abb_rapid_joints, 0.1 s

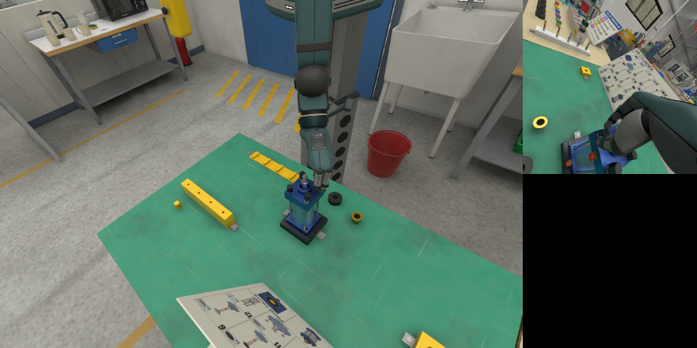R joints -61 63 101 -21 0, 319 505 182, 0 0 -100, 48 88 0, 9, tips 15 30 125, 16 63 125, 6 45 71. Torso joints 937. Base. Camera 581 817 645, -24 -65 -72, -89 45 -11
MoveAbsJ [-61.3,63.0,100.8,-20.7,0.2], vmax, fine, tool0;
g_MoveTo 8.5;
Set_thumb [15.3,30.2,124.7];
Set_index [16.4,62.7,125.4];
Set_middle [6.1,44.8,71.2];
Set_torso [937.0];
Set_base [0.0,0.0,0.0];

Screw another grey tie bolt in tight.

g_MoveTo 3.5;
Set_thumb [2.9,34.8,124.7];
Set_index [27.2,58.6,125.4];
Set_middle [6.1,44.6,71.1];
